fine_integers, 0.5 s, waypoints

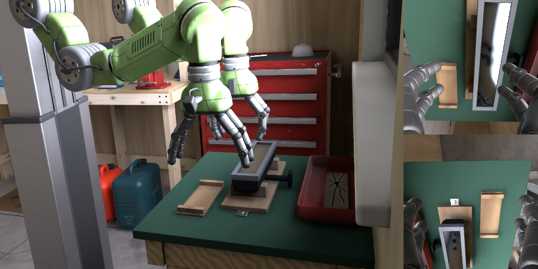R 399 -311 139, 1 0 -100, -99 15 -1, 126, tips 18 -74 146, 18 74 147, -18 74 147, -18 -74 146. L 439 -124 131, 1 -1 -100, 99 -15 1, 82, tips 18 50 146, 18 -48 147, -18 -48 147, -18 49 146. Base. Camera 531 -1037 405, -19 94 -29, 98 18 -7
39858,-31097,13941,-20431,23805,-66,12610,1838,-7394,14640,1842,7382,14685,-1842,7377,14676,-1842,-7390,14641,43870,-12388,13077,23729,20409,11,8248,1842,5036,14622,1842,-4812,14665,-1842,-4799,14655,-1842,4916,14632,0,0,0

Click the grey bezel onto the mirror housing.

35630,-30471,15763,-20447,23840,27,12604,1838,-7475,14686,1842,7376,14691,-1842,7371,14682,-1842,-7381,14648,36776,-11349,16379,23917,20403,-20,12610,1842,7195,14700,1842,-7378,14685,-1842,-7377,14673,-1842,7388,14694,5,-9,1
